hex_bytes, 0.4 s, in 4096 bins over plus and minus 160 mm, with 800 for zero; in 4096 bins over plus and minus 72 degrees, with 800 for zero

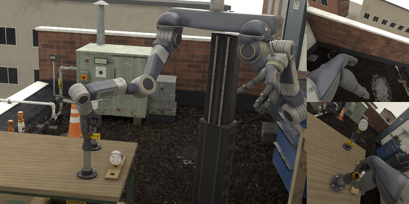R -254 602 1507, 0 100 0, 24 0 97, 24, tips 16 27 125, 24 65 125, 6 65 125, -10 43 56, -22 42 51. L 333 314 1176, -75 66 -8, -27 -20 94, 96, tips 15 12 123, 21 -106 124, 4 -106 125, -13 -107 122, -28 -104 102. Base. Camera 803, 2 28 96, 100 -5 0

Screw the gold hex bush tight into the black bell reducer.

7FF8057FF80980539F9F77FE7CA8007FC84C80180083C7FF8027D38567FF7EE8487FF7FB800800800800000800800800800800800800800800800800800800800800800800800
